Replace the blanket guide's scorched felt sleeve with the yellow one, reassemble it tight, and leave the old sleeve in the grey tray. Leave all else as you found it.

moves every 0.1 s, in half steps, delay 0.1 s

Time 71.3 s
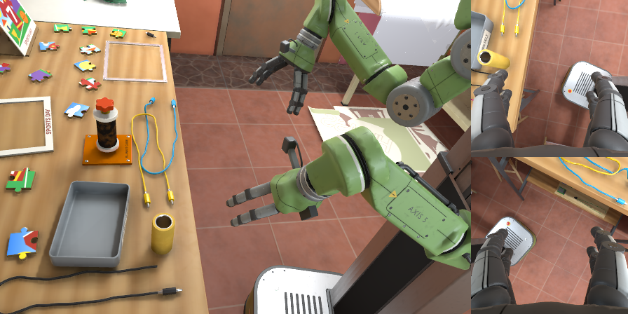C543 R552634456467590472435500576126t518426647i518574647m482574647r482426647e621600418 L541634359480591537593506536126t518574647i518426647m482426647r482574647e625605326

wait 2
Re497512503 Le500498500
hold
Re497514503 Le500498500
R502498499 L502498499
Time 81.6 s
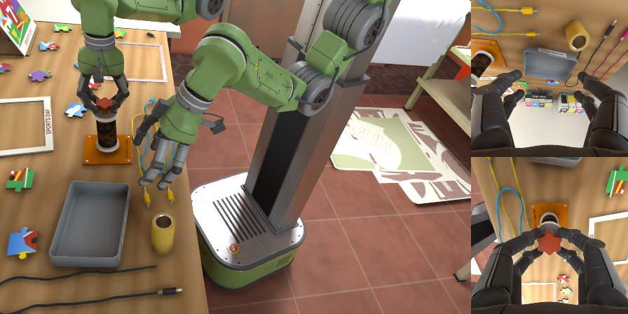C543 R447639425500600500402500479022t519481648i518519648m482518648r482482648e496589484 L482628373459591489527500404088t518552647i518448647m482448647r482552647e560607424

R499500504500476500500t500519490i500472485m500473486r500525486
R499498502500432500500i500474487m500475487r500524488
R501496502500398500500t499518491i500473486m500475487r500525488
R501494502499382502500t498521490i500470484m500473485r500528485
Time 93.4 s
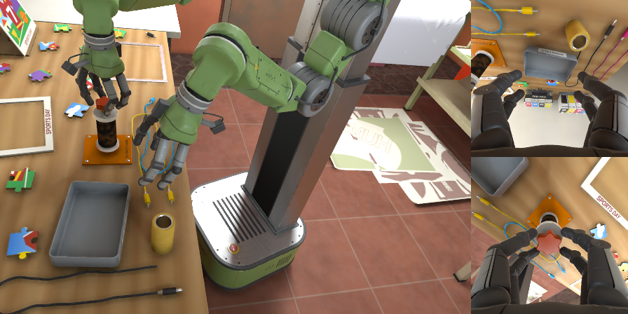C543 R447638425500600500436500577041t518471646i518527647m482527646r482472647e497574485 L482628373459591489527500404088t518552647i518448647m482448647r482552647e560607424

R501498502498614499500t500501500
R501500502500616500500t500501500
R501498502500614500500
R501498502500614500500
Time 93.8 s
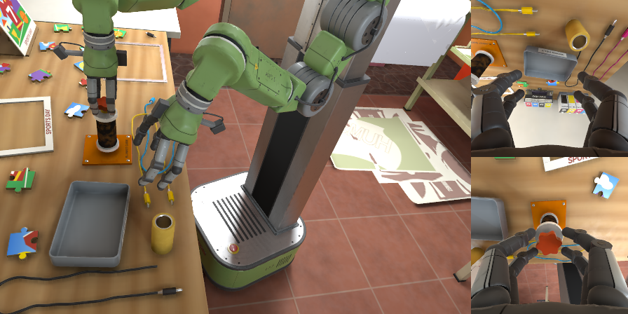C543 R447638425500600500503500600040t518472646i518528647m482528646r482472647e496577485 L482628373459591489527500404088t518552647i518448647m482448647r482552647e560607424

R501500502500614500500
R501500502500614500500
R501498502500614500500
R501498502500616500500
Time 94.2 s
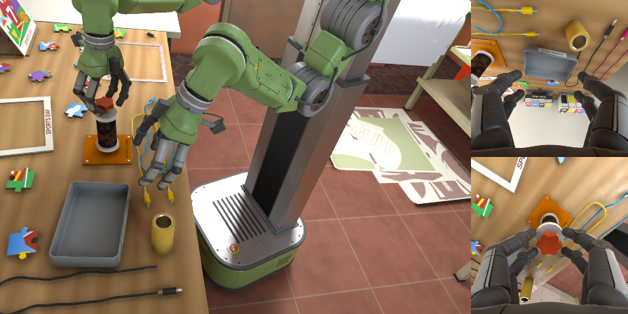C543 R447638425500600500581500558040t518472647i518528647m482528646r482472647e496581485 L482628373459591489527500404088t518552647i518448647m482448647r482552647e560607424

R501498502500614500500
R501500502500614500500
R501498502500614500500
R501498502500614500500
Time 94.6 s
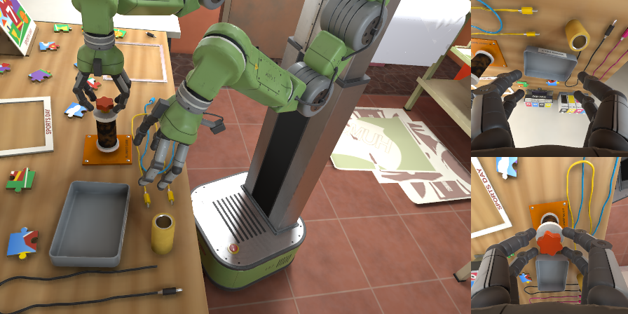C543 R447638425500600500600500490040t518472647i518528647m482528646r482472647e496583485 L482628373459591489527500404088t518552647i518448647m482448647r482552647e560607424

R501498502500614500500
R501500502500614500500
R501498502500614500500
R501498502500614500500
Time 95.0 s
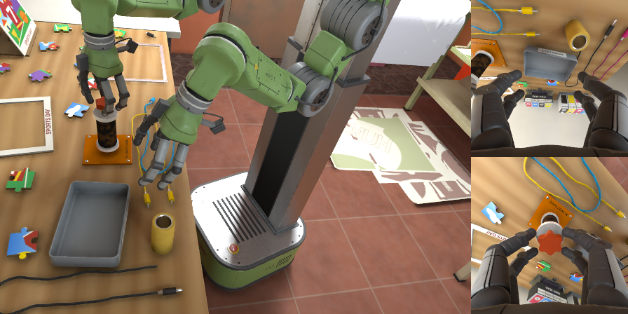C543 R447638425500600500561500420040t518472647i518528647m482528646r482472647e496586485 L482628373459591489527500404088t518552647i518448647m482448647r482552647e560607424

R501498502500614500500
R501498502498616501500
R501500502499616502500
R501500502500614500500
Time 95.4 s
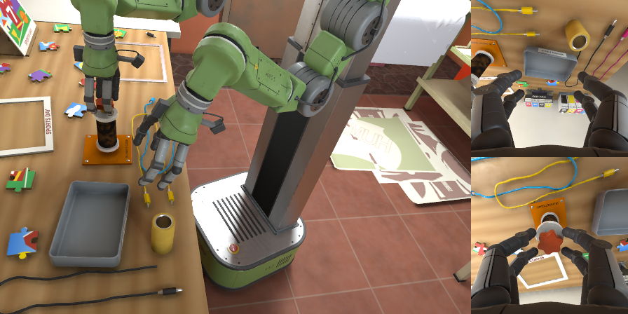C543 R447638425499600500483500402040t518472647i518528647m482528646r482472647e496588485 L482628373459591489527500404088t518552647i518448647m482448647r482552647e560607424

R502498501498614499500
R499498502498614499500
R501498502500608500500
R501498502500568500500
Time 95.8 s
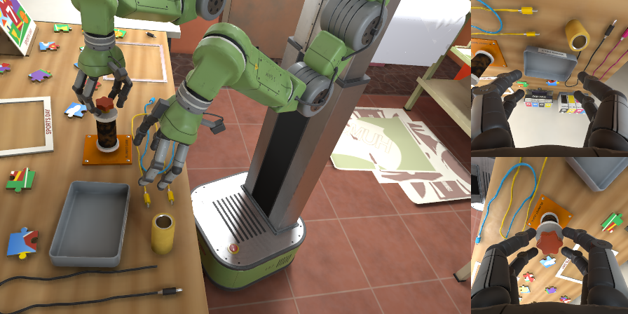C543 R447638425500600500416500445040t518472647i518528647m482528646r482472647e496590484 L482628373459591489527500404088t518552647i518448647m482448647r482552647e560607424

R501500502500526500500
hold
R501498502
R501498502500500500500t500503500i500497500m500497500r500503500
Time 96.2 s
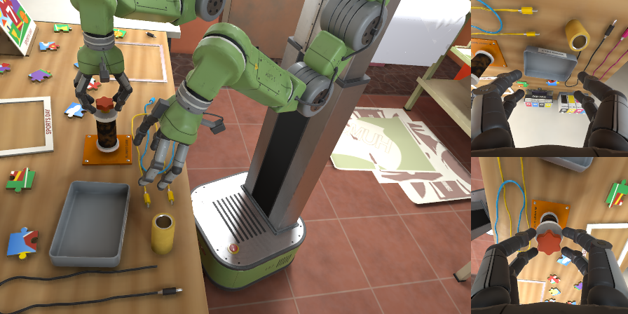C543 R447638425500600500407500464040t518472647i518528647m482528646r482472647e496590484 L482628373459591489527500404088t518552647i518448647m482448647r482552647e560607424

R501496502500504500500t500508500i500491500m500492500r500508500
R501496502500508500500t500512500i500488500m500488500r500512500
Rt500512500i500488500m500488500r500512500
R501498502500496500500t500504498i500495498m500496498r500504498
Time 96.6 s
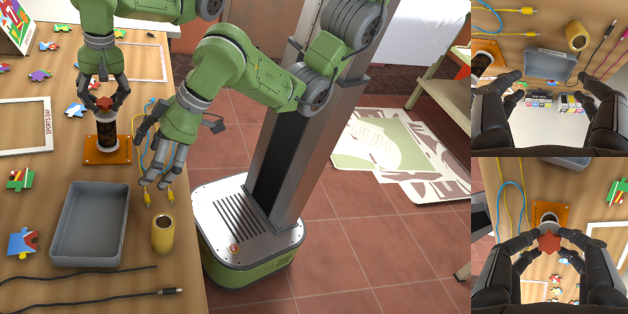C543 R447638425500600500406500467023t519480648i518520648m482519647r482481647e495590484 L482628373459591489527500404088t518552647i518448647m482448647r482552647e560607424

R501498504500454500500t500508496i500487494m500489495r500511495
R499500504500412500500t500514493i500478490m500481491r500519491
R499498502498388499500i500478490m500480491r500519491
R501496502500384500500t499516493i500476489m500479490r500521490e499484502 Le498502499
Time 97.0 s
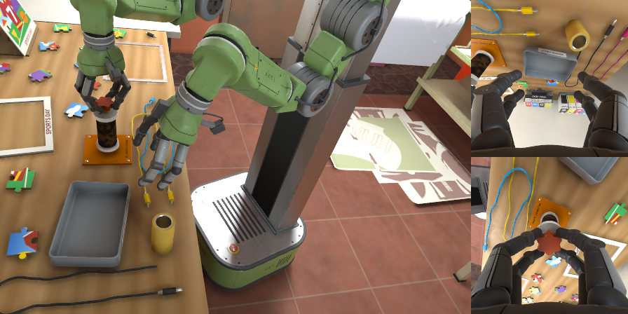C543 R447638425500600500434500425019t519482646i518517646m482516645r482484645e496589484 L482628373459591489527500404088t518552647i518448647m482448647r482552647e560607424

R501494504499382502500t499518492i500474488m500477489r500523489
R501494504499382502500t499520491i500471485m500475487r500525487
R501494504500384500500
R501494502500384500500
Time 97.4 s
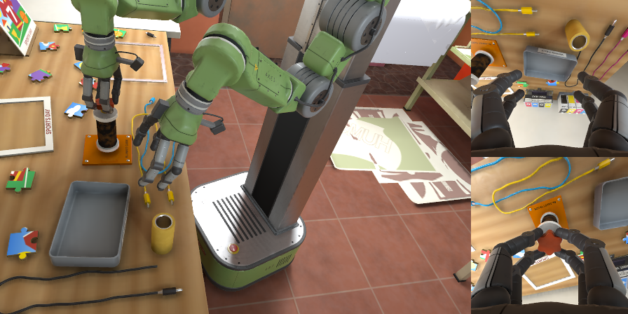C543 R447638425500600500512500401018t519483645i518517646m482515645r482485644e496587485 L482628373459591489527500404088t518552647i518448647m482448647r482552647e560607424

R501494502500384500500
R501494504500382500500
R501492504500382500500
R501492504500384500500e498478499 Le499502498
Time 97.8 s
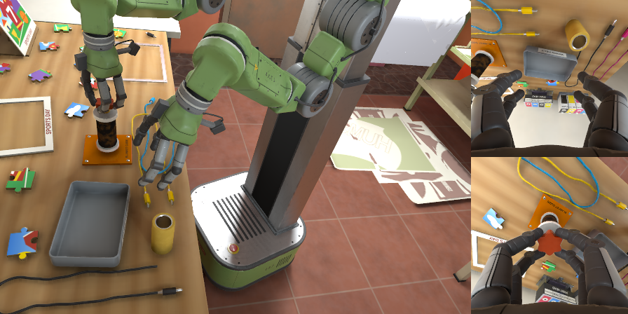C543 R447638425500600500582500443018t519483645i518517645m482515645r482485644e496584485 L482628373459591489527500404088t518552647i518448647m482448647r482552647e560607424

R501492504499384502500
R501492504499384502500
R501492504500384500500
R500492506500384500500
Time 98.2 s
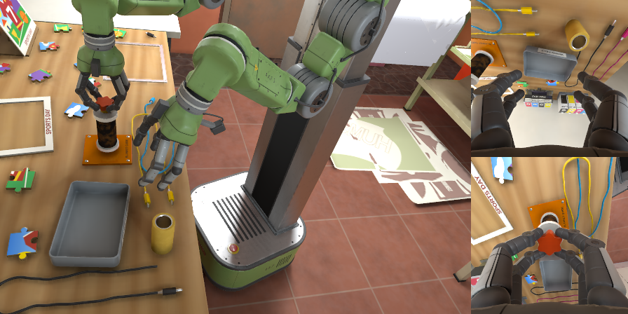C543 R448638425500600500597500522018t519483645i518517645m482515645r482485644e496581485 L482628373459591489527500404088t518552647i518448647m482448647r482552647e560608424

R498492506500384500500 L501498504
R498492506499384502500
R498492506498382501500
R499492504498382499500
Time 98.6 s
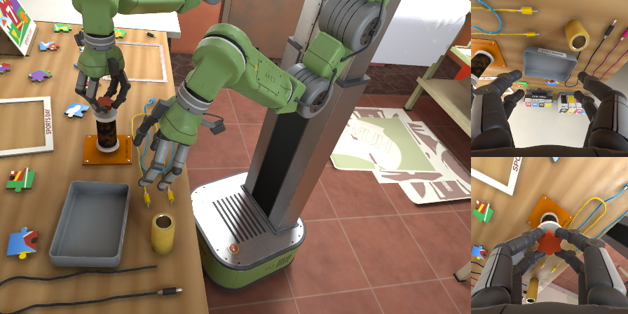C543 R448638425500600500549500587018t519483645i518517645m482515645r482485644e497579486 L482628373459591489527500404088t518552647i518448647m482448647r482552647e560608424

R499492504500382500500
R499490504500384500500e497474497 Le499502498
R499490504499384502500e496474499 Le497504497
R499490504499384502500
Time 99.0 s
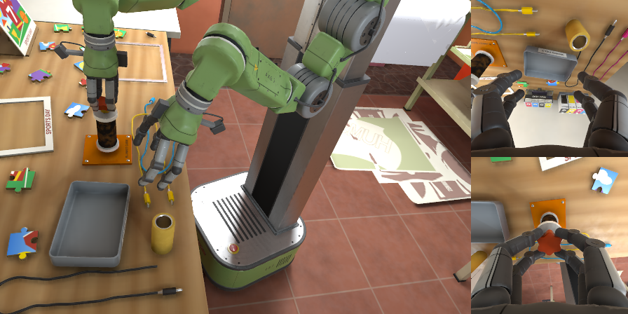C543 R448638425500600500458500591018t519483645i518517645m482515645r482485644e497575485 L482628373459591489527500404088t518552647i518448647m482448647r482552647e560608424

R499490504500384500500
R499490504500382500500
R499490504500384500500
R499490504500392500500
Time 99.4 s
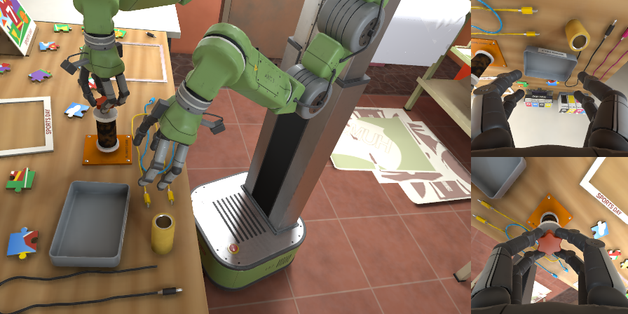C543 R448638425500600500408500539018t519483645i518517645m482515645r482485644e497571486 L482628373459591489527500404088t518552647i518448647m482448647r482552647e560608424

R499490502500430500500
hold
R499490502498494499500
hold
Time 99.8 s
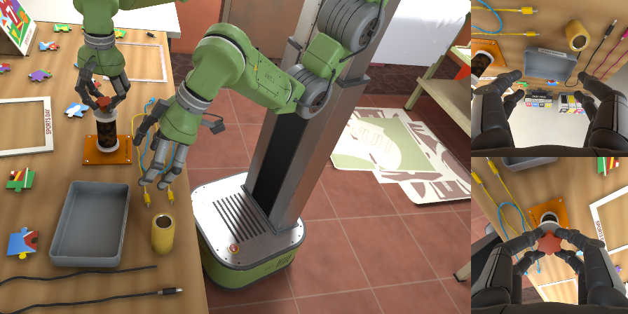C543 R447638425501600500400501509018t519483645i518517645m482515645r482485644e497570485 L482628373459591489527500404088t518552647i518448647m482448647r482552647e560608424

R499490502499500502500
hold
hold
R499492502t499518492i500472486r500524488
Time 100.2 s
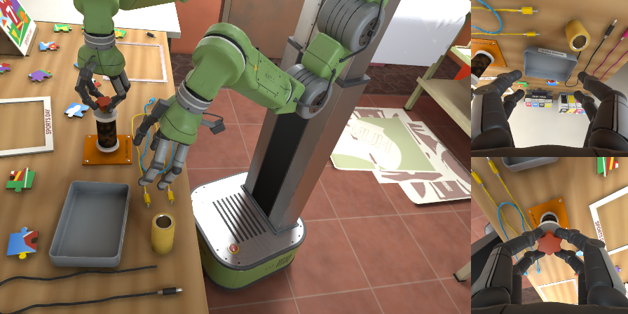C543 R447638425500600500400500509019t519482646i518517645m482515645r482485645e497570485 L482628373459591489527500404088t518552647i518448647m482448647r482552647e560608424

R499494502t499512495i500481491m500484493r500516493
Rt499499499i500497498m500500499r500500499
Rt499490501i500509501m500511502r500489502
Rt499490501i500511501m500513502r500487502
R501496502500508500500t499491501i500512501m500514502r500487502
R503500503501546498500i500506501m500507501r500490501
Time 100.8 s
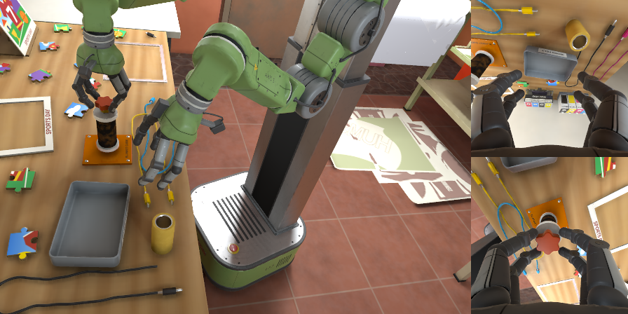C543 R447637425499600500401499511038t518472647i518527646m482527647r482473647e496570485 L482628373459591489527500404088t518552647i518448647m482448647r482552647e560608424

R503502503500588500500t500499500i500502500m500501500r500498500
R503502505500610500500t500501500i500499500r500502500
R503500505500614500500
R501500502500614500500
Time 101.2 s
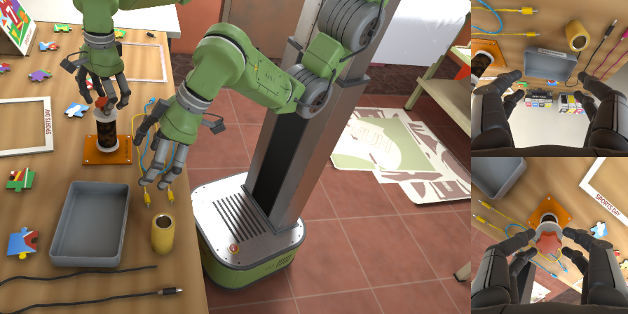C543 R447637425500600500431500573041t518472647i518528647m482528647r482471647e497573485 L482628373459591489527500404088t518552647i518448647m482448647r482552647e560608424

R501498502500614500500
R501498502500614500500
R501498502500614500500
R501500502500614500500
